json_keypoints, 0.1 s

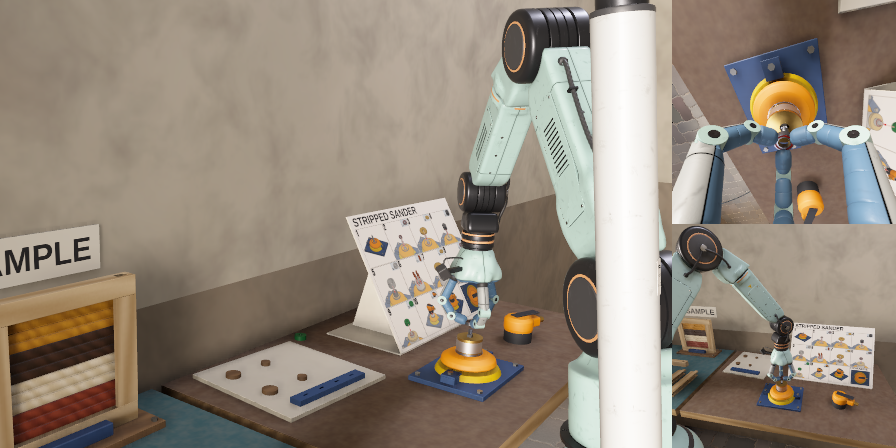R 320 -320 949, 0 0 -100, 71 -70 1, 16, tips 0 -16 132, 14 8 132, -14 7 132. Base. Camera -204 850 1365, 57 -80 -18, -81 -59 3
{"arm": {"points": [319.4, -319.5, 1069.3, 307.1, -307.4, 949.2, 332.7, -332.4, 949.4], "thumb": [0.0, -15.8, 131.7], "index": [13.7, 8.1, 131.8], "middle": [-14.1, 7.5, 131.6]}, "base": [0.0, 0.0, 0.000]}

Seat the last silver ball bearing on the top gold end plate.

{"arm": {"points": [319.4, -319.5, 1068.3, 312.3, -312.6, 948.3, 327.4, -327.3, 948.4], "thumb": [0.0, -0.8, 121.7], "index": [-5.3, -4.9, 114.8], "middle": [6.9, -2.5, 114.6]}, "base": [0.2, 0.1, 0.000]}
